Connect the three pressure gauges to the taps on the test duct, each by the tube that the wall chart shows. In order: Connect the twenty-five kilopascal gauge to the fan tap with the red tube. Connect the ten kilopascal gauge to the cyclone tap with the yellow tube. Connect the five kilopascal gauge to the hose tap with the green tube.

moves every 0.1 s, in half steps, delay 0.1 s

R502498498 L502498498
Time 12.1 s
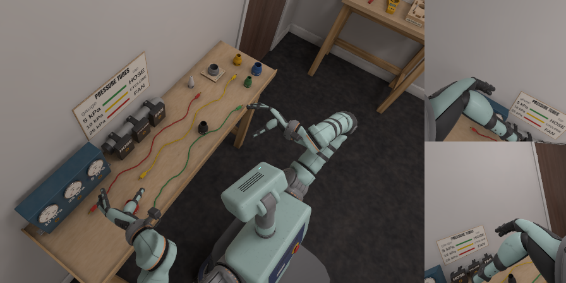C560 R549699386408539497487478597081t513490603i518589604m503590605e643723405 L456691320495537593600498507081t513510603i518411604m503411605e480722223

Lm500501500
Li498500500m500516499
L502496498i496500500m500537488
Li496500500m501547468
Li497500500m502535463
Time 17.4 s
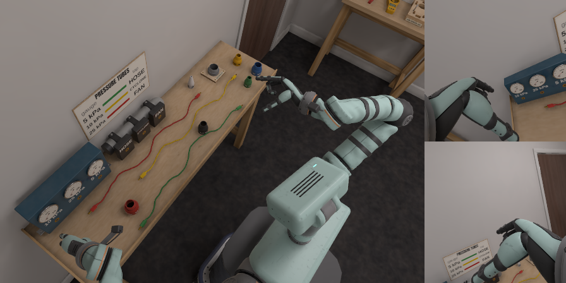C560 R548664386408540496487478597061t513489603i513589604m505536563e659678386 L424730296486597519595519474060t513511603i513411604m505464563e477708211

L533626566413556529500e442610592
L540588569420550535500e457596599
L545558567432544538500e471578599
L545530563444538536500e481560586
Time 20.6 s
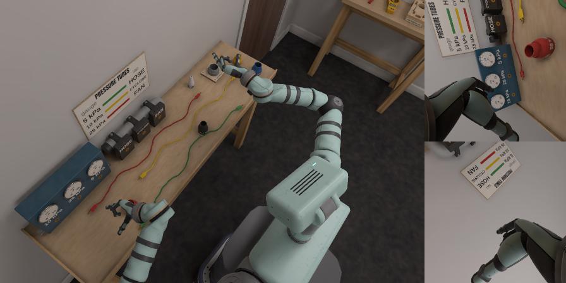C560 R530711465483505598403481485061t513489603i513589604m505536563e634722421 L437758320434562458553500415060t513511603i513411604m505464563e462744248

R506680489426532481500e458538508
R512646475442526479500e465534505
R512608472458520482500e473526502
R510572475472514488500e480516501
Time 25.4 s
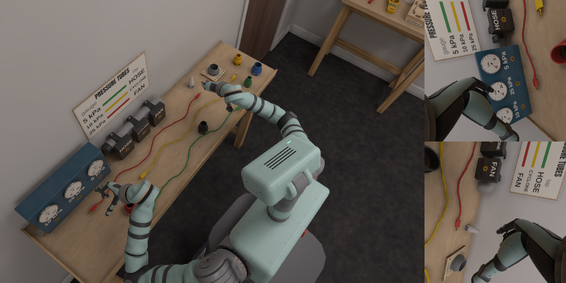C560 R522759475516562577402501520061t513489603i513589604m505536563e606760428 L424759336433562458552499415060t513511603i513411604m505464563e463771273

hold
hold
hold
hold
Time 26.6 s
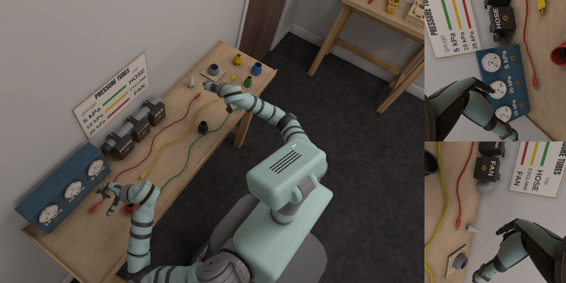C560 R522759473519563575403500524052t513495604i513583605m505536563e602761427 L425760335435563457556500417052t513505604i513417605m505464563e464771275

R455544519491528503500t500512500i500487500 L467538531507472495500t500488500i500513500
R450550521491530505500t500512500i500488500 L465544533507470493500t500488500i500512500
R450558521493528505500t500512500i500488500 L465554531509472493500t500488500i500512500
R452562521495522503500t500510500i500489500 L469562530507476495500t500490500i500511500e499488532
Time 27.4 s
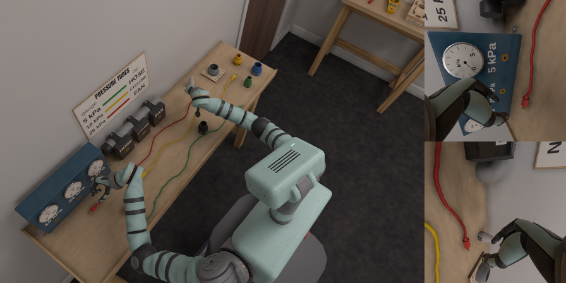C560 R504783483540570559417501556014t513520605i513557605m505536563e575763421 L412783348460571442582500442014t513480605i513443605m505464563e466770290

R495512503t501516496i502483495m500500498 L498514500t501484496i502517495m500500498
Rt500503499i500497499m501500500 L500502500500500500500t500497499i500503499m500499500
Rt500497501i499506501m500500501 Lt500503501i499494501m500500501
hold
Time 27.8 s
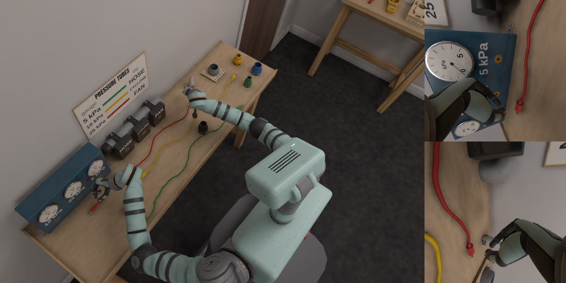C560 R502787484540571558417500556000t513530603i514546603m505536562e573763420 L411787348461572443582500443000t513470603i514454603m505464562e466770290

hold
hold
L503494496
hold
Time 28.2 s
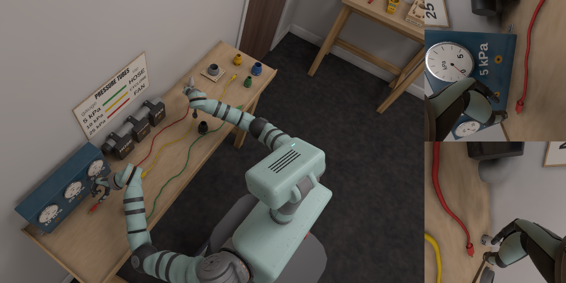C560 R502787484540571558417500556011t513523605i513555605m505536563e573763420 L411787349461572443582500443010t513477605i513445605m505464563e466770290

hold
L502496498
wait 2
R502508500 L498508498
R503520505 L492522497
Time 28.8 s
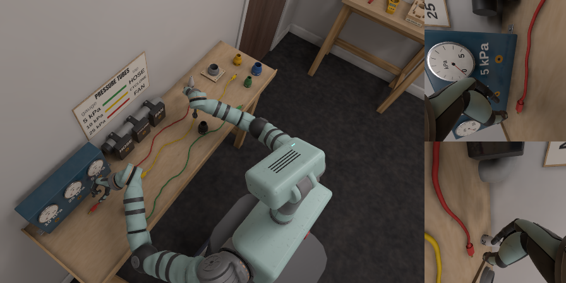C560 R502788484540571558417500556011t513523605i513556605m505536563e573763420 L411788348461572443582500443011t513477605i513444605m505464563e466770290

R504532511 L489534494502498500500
R504540511 L489540492
R505540509 L491540493
R505534505 L495536493
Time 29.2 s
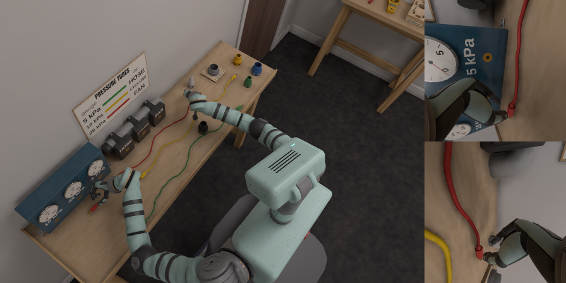C560 R503797487540571558417500556011t513523605i513556605m505536563e573764419 L409797348461572443583500444011t513477605i513444605m505464563e466771288

R506526503 L499528496e496496497
R504518501 L501516496
R502508498 L501506496
hold
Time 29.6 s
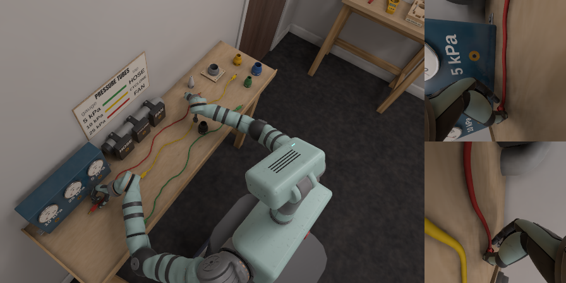C560 R503802487540571558417500556011t513523605i513556605m505536563e573764419 L408801347461572443583500444011t513477605i513444605m505464563e466771288

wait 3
R502496498t501503500i500498500 Lt500496500i500501500
Rt500506500i500496500 Lt500494500i500504500
hold
Rt500505500i500496500 Lt499495500i500504500
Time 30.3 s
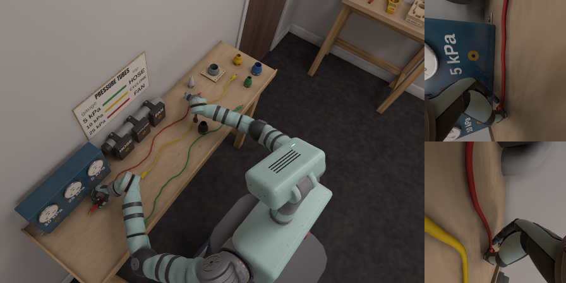C560 R503802487540571558417500556008t512525605i513554605m505536563e573764419 L408802347461572443583500444007t513474605i513446605m505464563e466771287

Rt500505500i500496500 Lt499495500i500504500
Rt500505500i500496500 Lt500495500i501504500
Rt500505500i500495500 Lt500495500i500504500
R502496498t501503499i501497499 Lt501496498i501504499
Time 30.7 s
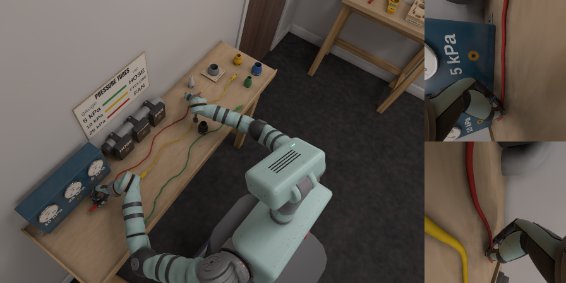C560 R503802487540571558417500556000t512531605i513550606m505536563e573764419 L408801347461572443583500444000t512469605i513450605m505464563e466771287

Rt502510496i502490496m500500498 Lt502488495i502511496m500500498
Rt502516493i503485493m500500497 Lt502481491i503519491m500500497
Rt501511497i502490497 Lt503478490i504521490
Rt501510497i501491497m500500497 Lt502479491m500500497
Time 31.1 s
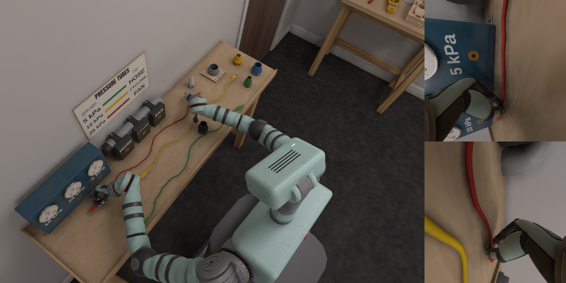C560 R503801487540571558417500556000t513532604i514548605m505536561e573764419 L408801347461572443583501444000t513467604i516452605m505464561e466771287

Li498519491
Ri501490497m500500497 Lt504482493i502517493m500500497
hold
R502494498 L502494498t504481492i502518492m500500497
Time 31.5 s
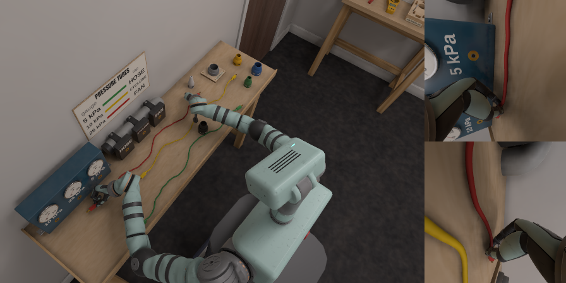C560 R503802487540571558417500556000t513532605i513549605m505537558e573764419 L408801347461572443583500444000t510467604i514452605m505464558e466771287

R502482498t501511496m500500497 L502482498i503519492
R502464498502498500500 L505468497498502500500i502519491m500500498
R503440494502494500500 L509448495498506502500t505480492i500519491m500500498
R503422492504490499500m500501498e515482520 L513428494497508504500t505480491i502520490m500499498
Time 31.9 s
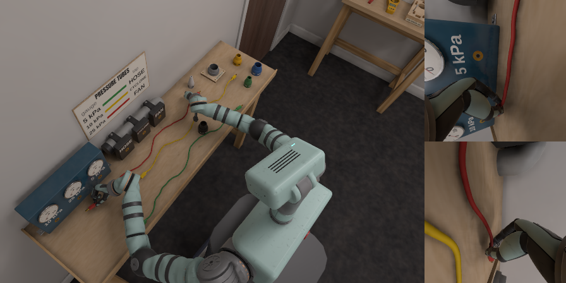C560 R503798487539571559417500556000t513532605i514549606m505537555e573764419 L408798347461572443583500444000t510466604i515452605m505464555e466771287

R506408487507486497500t501512496i502489496 L517414494495512503500t506479491
R509400481507482497500t501514495i502486495 L519406497495516505500
R516398476507480497500t501516494i502484494 L523402495493518507500e484482496
R525402471509478497500t502518493i503482493 L529404492493520507500e484482496
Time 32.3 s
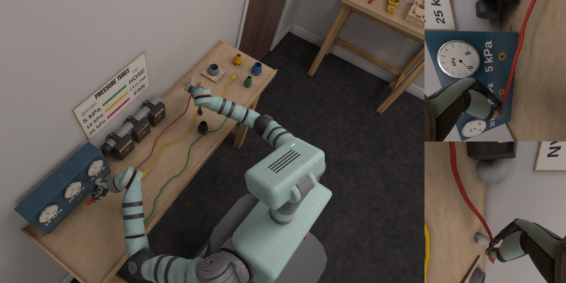C560 R504779485534568565412499547000t513532605i514549606m505538553e579761424 L411781346453570445577501436000t510467604i514452605m505463553e464770286

R538414465509478495500t502520491i504481491 L537412485493522507500e491490491
R550426461509478495500t502523490i504479490 L542422476491524507500e494496485
R554440462509480497500 L541436472491522507500
R549454467507482497500 L536450473493518507500
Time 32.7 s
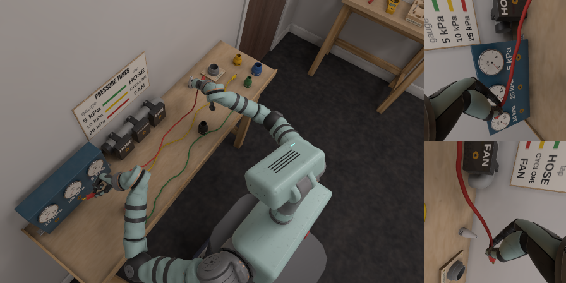C560 R513759477522561576404499529000t513533604i513548605m505538553e594759428 L419760343439563452562501422000t510467604i514452605m505463553e462768282

R536468475505488497500 L529464480495514505500
R525478481502492498500 L520476485495508503500
R514486490t502519492i503482492 L509486491498504502500
Rt501513495i502488495m500500499
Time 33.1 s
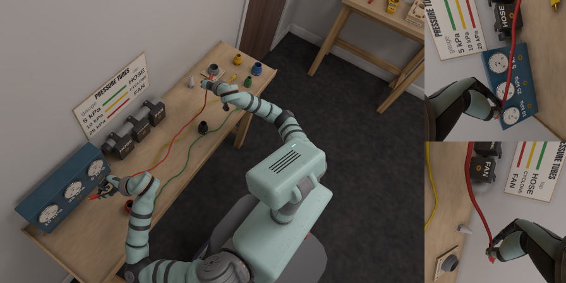C560 R519753472516559579402500520000t513533604i514548605m505538553e600758429 L425753339432559456555501416000t510467604i514452605m505463553e462768280

Rt501511496i502490496
hold
hold
hold
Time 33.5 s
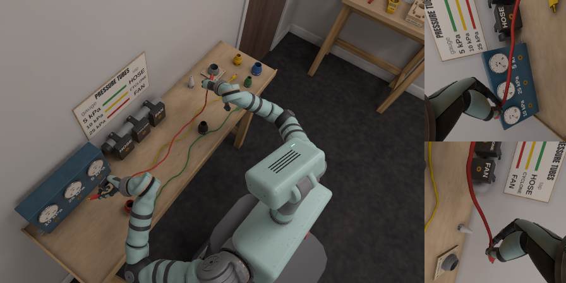C560 R519753472516559579402500520000t513533604i514549605m505538552e600758429 L425753339432559456555500416000t510467604i514452605m505463553e462768280

hold
hold
hold
R493492481500494500500 L496492485500504498500
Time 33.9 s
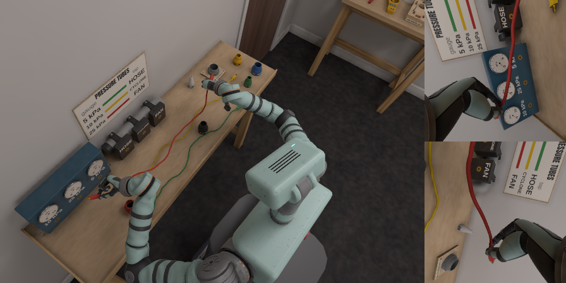C560 R520753472516559579402500520000t513533604i514549605m505538552e600758429 L425753339432559456555500416000t510467604i514452605m505463553e462768280

R484486459500488498500 L492486471498510498500
R475480438498480498500 L488482458498518498500
R471478423498474498500 L489480450498522498500e483474423
R473480413501470496500t501512496i501488496 L498480447498526498500
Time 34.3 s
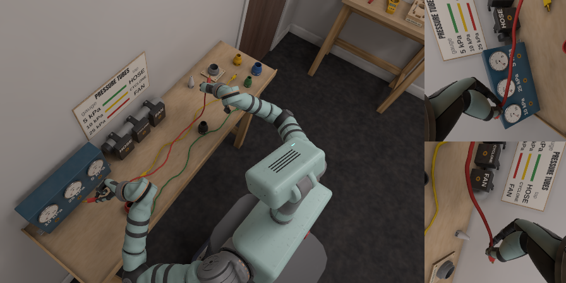C560 R516751465510559580401501511000t513533604i514549605m505538552e598758429 L423751334430559461548499412000t510467604i514452605m505463553e460767273

R475484407501466496500t501514495i502486495 L508482449498530498500
R483492411500464498500t501516494i502484494 L518490458498534500500
R489500422500462498500t502518492i503482492 L525496469498534500500
R492510432498462498500t502520491i503480491 L529504480498532500500
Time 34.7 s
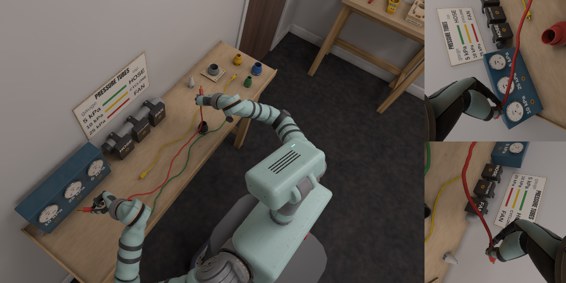C560 R509748443488558580402504483000t513533605i513549605m505538552e597758429 L424748324422560479523497403000t510467604i514452605m505463553e461762250

R490518442498462500500t502522490i504478490 L528512488498532500500
R482530455496462499500 L519522497499532496500
R472540468494462497500 L506528503501532494500
R460548482492464497500 L489536508501532492500
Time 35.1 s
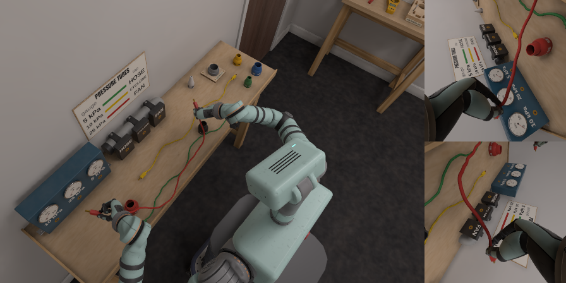C560 R505752432469559574409504459000t513533604i514548606m505538552e599760428 L429751322420560496502496400000t510467604i514452605m505463553e465764242

R448556494488466496500 L476546515502532488500e521526495
R440562509487466494500 L460556522500530486500e510524512
R436566521485466492500 L449562531498528484500e498514526
R441564528483470489500 L446566536497526481500e488508541
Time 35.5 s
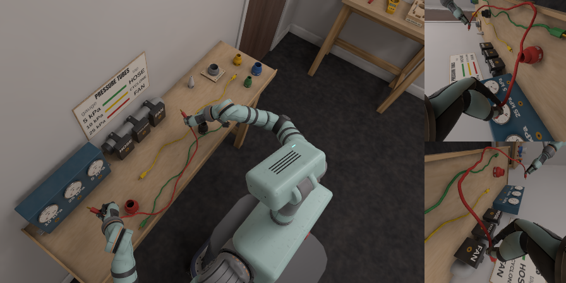C560 R494765430453566559423503436000t513533604i514548606m505538552e596764426 L423762326427567515478497403000t510467604i514452605m505463553e469769240

R451560531485474490500 L447570541497524481500
R463554531487480490500 L454568538496518485500
R474548526489486490500 L465562531496514487500
R483546518493490493500 L476556523497510491500
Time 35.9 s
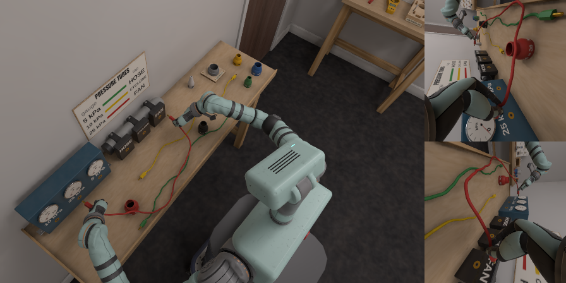C560 R481781437449576540439500421000t513533604i514548606m505538552e584762424 L411780336442578525460499408000t510467604i514452605m505463553e466770252

R490542511497494495500 L485548516497506495500
R495532505t502519492i503481492 L491538509498502498500
R497524504t501512495i501487495 L495528503
R500514502500500500500t501510496i502489496 L500514502
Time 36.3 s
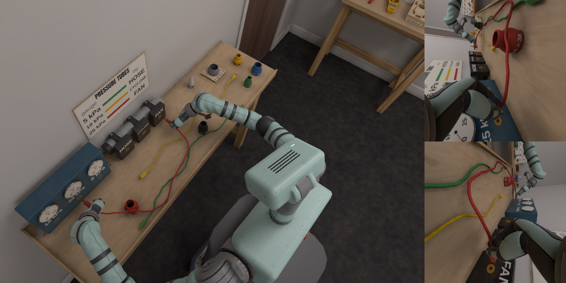C560 R478790439450579536442500419000t513533604i513548605m505538552e581764423 L408790339446580526456500410000t510467604i514452605m505463553e466772256

hold
hold
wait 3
R504496501 L502496498
hold
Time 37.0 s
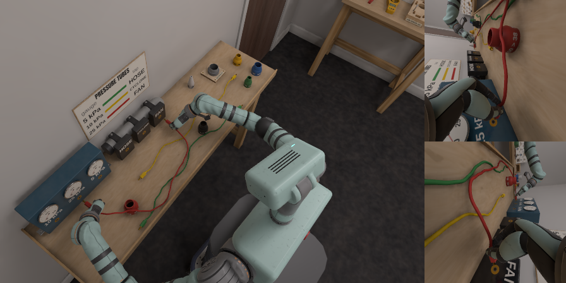C560 R478792440450579536442500419000t513532604i513548605m505538552e580764422 L407792340446580526456500410000t510467604i514452605m505463553e467773257

hold
R502498498
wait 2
R498496502500498498500 L500496502500502500500
R493496505498496498500 L495496505
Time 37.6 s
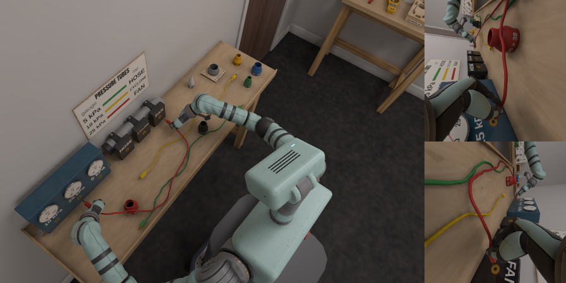C560 R478792440450579536442500419000t513532604i513548605m505538552e580764422 L407792339446580526456500410000t510467604i514452605m505463553e467773257

R487498508496494497500 L491498509500504500500
R486498510498496498500 L488498510
R489496508500498498500 L489496508
R491496507 L493496505
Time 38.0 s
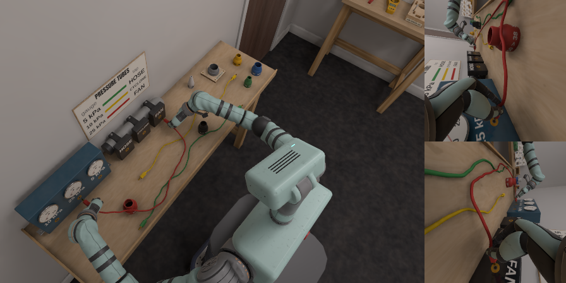C560 R475792442451581533445500417000t513532604i513548605m505538552e576762422 L405792341447580527454500411000t510467604i514452605m505463553e465772259

R491496507 L495496505
R493496505 L493496505
R493496505 L493496505
R493496505 L495496505
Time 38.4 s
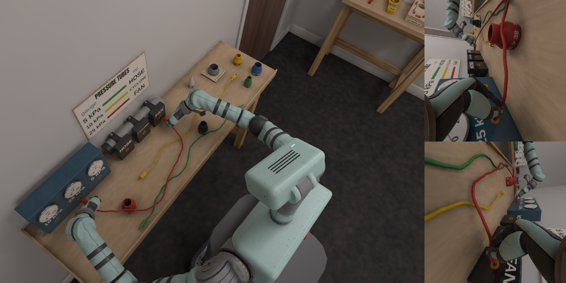C560 R473792443451581532445500417000t513532604i513548605m505538552e572760421 L403792343447580527454500411000t510467604i514452605m505463553e464771262

R495498503 L495496505
R497498504t500513495i502487495 L495496505
Rt500515494i502485494 L495498503
R497498504t501517493i503483493
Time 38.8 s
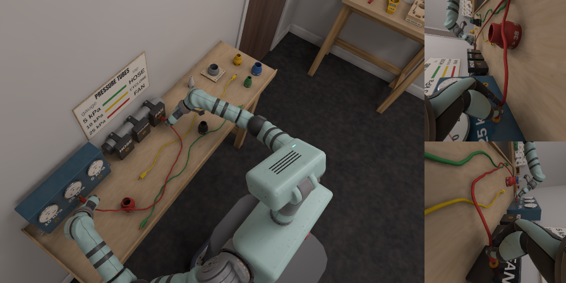C560 R472792444451581532445500416000t514533604i513548605m505538552e570759421 L402792344447580527454500411000t511467604i514452605m505463553e463770263

Rt501519492i504481492
Rt501521491i504479490
Rt501522491i504478490
L500498500500500502500
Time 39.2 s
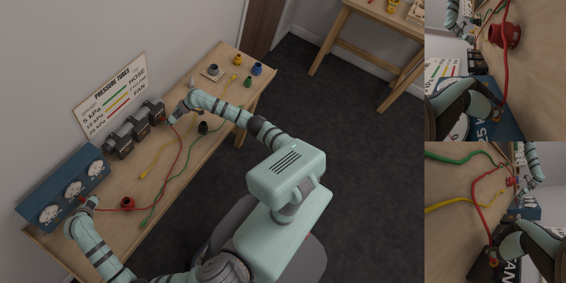C560 R472792444451581532445500416000t514533604i513548605m505538552e570759421 L402792344447580527454500411000t511467604i514452605m505463553e463770264

hold
R500496502 L500498502
R495498505 L495498503
R493498507 L489498504
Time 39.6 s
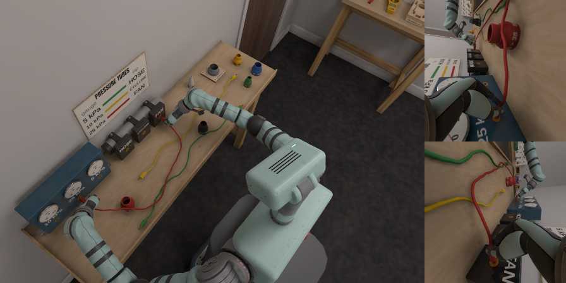C560 R472792444451581533445500417000t514534604i514549606m505538552e570759421 L401792344446580527454499411000t511467604i514452605m505463553e463770264

R491498509 L487500506
R488500510 L485500508
R486502512 L482502509
R486502514 L480502509
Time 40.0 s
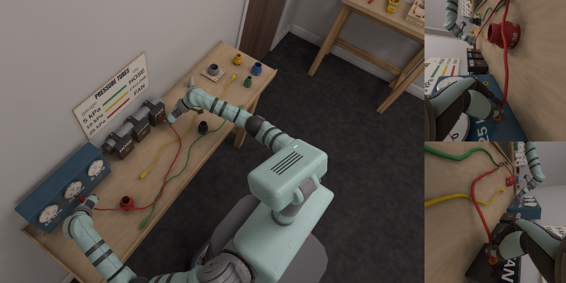C560 R471792445451581532445500416000t516534604i514549606m505538552e567758420 L400792345447580527454499411000t511467604i514452605m505463553e462769266

R485502516 L478502509
R486504514 L480502509
L481502507
R486504512
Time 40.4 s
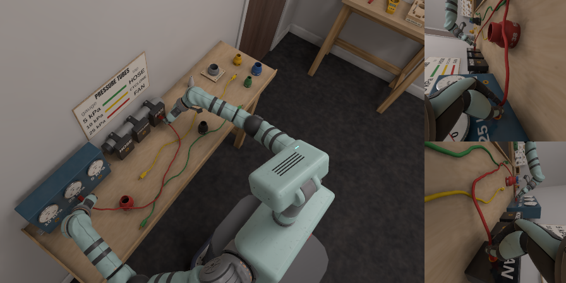C560 R470792446451581532445500416000t516534604i515549606m505538552e564756419 L399792345447580528453499412000t512467604i515452605m505463553e462769267

hold
hold
R493504507 L487502504
R498502502 L496502501
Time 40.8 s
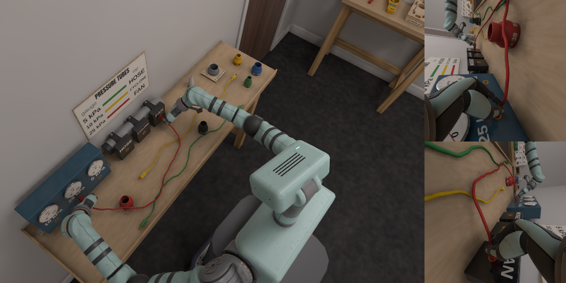C560 R470792446451581532446500416000t516534604i515549606m505538552e564756419 L399792345447580528453499412000t512467604i515452605m505463553e462769268

R503502496 L500500498e507510495
R507500493 L505498497
R507500493 L507498495
R507498493 L509496493
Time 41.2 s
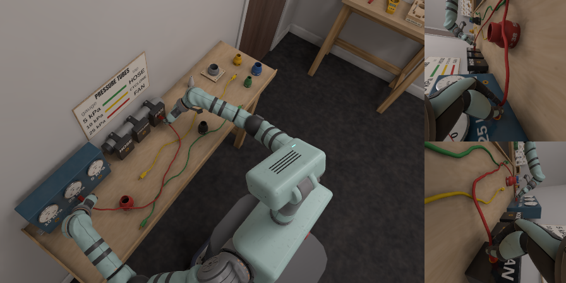C560 R470792446451581533445500417000t514534605i514549606m505538552e568758421 L400792345447580527454499411000t511467604i514452605m505463553e463770265

R509496493
hold
hold
hold
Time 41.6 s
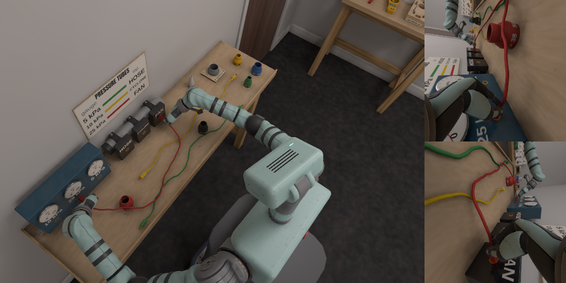C560 R470792446451581533445500417000t513534605i514549606m505538552e569759421 L400792345446580527454500411000t509467604i514452605m505463553e463771265

R507496495m500500501 L507496497i504520491
R505496495t501514494i502484493m500500502 L505496497t505486494i503514494m500500502
Rt500500498i500497498m500499503 Lt504500499i501502499m500501506
R505496497t500491500i500506500m500498507 L504496499t503509500i499494500m500501505
R504496499t500490500i499507500m500499508 L504496499t503511500i498493500m500500507
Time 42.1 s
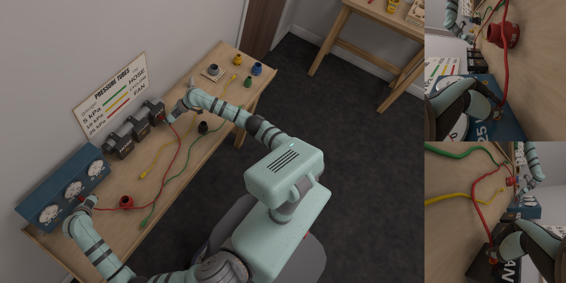C560 R470792445451581533445500417000t512531604i513549605m505537555e569759421 L400792345446580527454500411000t510468604i515451605m505464557e463771265

R504494499t500491500i499508500 L502492498t502510500i498492500
R509480495t500496500i499504500m500501503 L507480497t501504500i499496500m500500503
R517462492500502500500i500501500 L515466494i500499500
R536448499500510500500 L529452492500494500500
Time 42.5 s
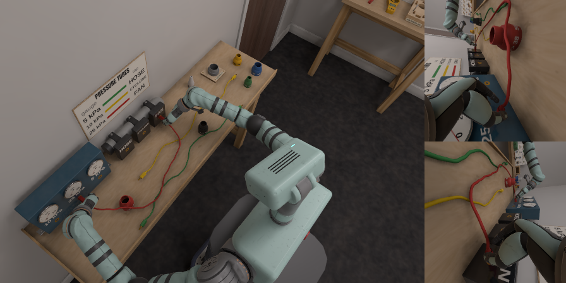C560 R472788445451581533444500417011t512523604i512557605m505536562e571758422 L402789344446580527454499411011t513478604i513444605m505463562e463770263

R558444507502518500500 L543442496500486500500
R572454519504526503500 L554450504500478502500
R576466532504534503500 L560464515500472502500
R575474538502536500500 L562472521500468502500e511516510
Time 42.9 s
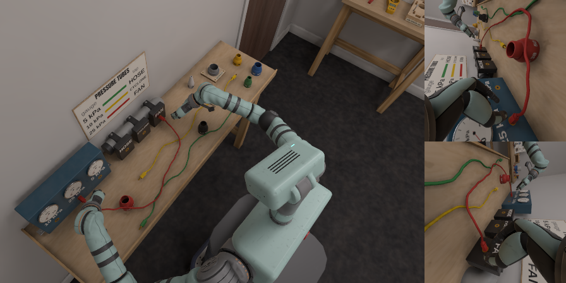C560 R486778449458579544429502430011t512523604i513556605m505537562e588758428 L412779345442579518469499405011t513477604i513444605m505464562e464770258

R573476537502536500500e565498510 L559476523500468502500e511518522
R568480543504536501500 L555478524500468502500e507516531
R564484548506536501500 L548482527500468502500
R558490555504536501500 L543490535500468502500
